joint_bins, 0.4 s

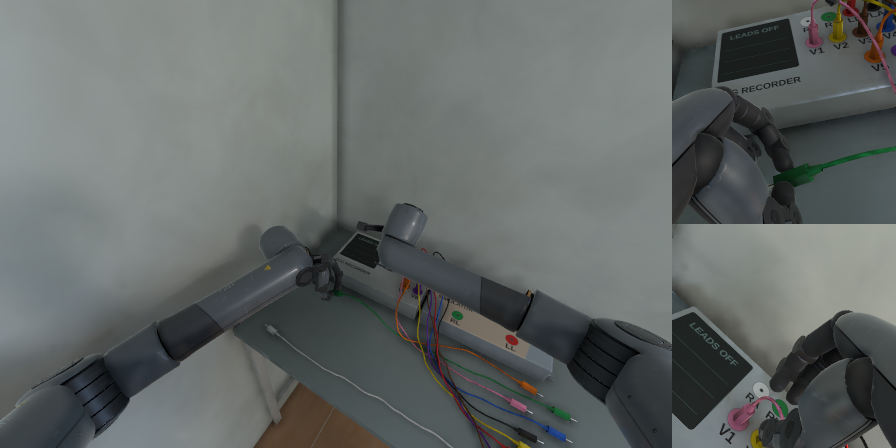R joints 52 39 -58 87 21 -71 79, 714 -138 156, 15 0 -99, 94 -31 14, 23, tips 17 27 124, 25 67 124, 6 66 124, -13 40 67. L joints 39 34 -46 96 50 -65 44, 590 22 101, -28 -30 -91, -94 29 20, 1, tips 17 -33 108, 25 -56 109, 6 -45 64, -14 -43 56. Torso joints 619. Base. Camera 137 3 668, 80 2 -61, 3 -100 0

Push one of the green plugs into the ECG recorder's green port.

84 161 151 197 99 152 168 60 128 128 128 128 128 128 128 128 128 128 128 128 146 108 144 95 183 120 107 1 128 128 128 128 128 128 128 128 128 128 128 128 128 128 128 128
